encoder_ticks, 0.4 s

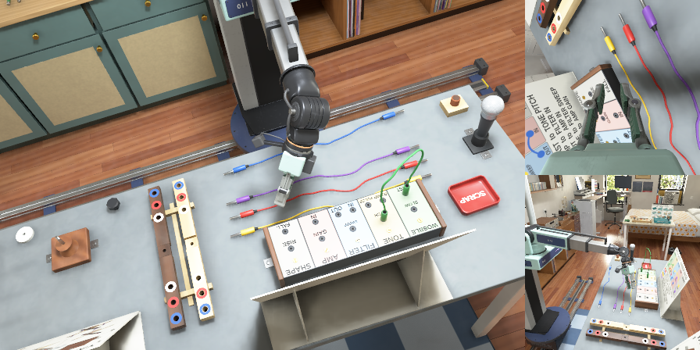R joints 3 85 107 118 -28 -67 -54, 798 -141 908, 29 -45 -85, -77 42 -49, 26. Torso joints 667. Base. Camera 1392 -210 1903, -56 3 -83, 26 96 -14
2086,3019,107,118,1733,1281,1431,26,667,0,0,2048

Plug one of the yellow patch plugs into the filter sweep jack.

2118,3001,125,136,1665,1231,1228,26,667,0,0,2048
